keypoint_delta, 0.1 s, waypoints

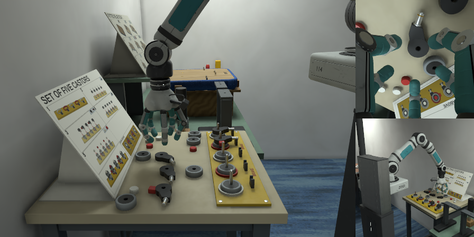R -56 320 817, 0 100 0, -99 0 17, 65, tips 0 -41 147, 39 -12 147, 24 32 146, -24 33 146, -39 -13 147. Base. Camera 399, -1 31 95, 100 4 0

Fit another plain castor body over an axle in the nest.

R497501499495500499505499501t500500500i500501500m500500500r501500500l500499500 B500500500
